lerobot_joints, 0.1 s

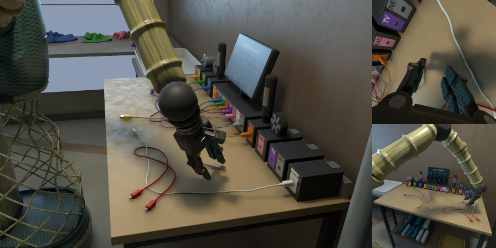R joints 128 26 -34 88 -118 46 148, 735 -666 53, 40 27 -88, -72 -50 -48, 46. Torso joints 660. Base. Camera 565 -1401 523, 13 89 -43, 99 -13 2
{"j1.pos": 127.5, "j2.pos": 25.7, "j3.pos": -33.5, "j4.pos": 87.9, "j5.pos": -118.1, "j6.pos": 46.5, "j7.pos": 148.0, "grip.pos": 41, "t1.pos": 659.9, "forward.pos": 0.0, "left.pos": 0.0, "turn_left.pos": 0.0}

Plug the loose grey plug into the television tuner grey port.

{"j1.pos": 124.2, "j2.pos": 19.0, "j3.pos": -36.9, "j4.pos": 86.6, "j5.pos": -121.8, "j6.pos": 47.1, "j7.pos": 155.7, "grip.pos": 44, "t1.pos": 660.4, "forward.pos": 0.0, "left.pos": 0.0, "turn_left.pos": 0.0}
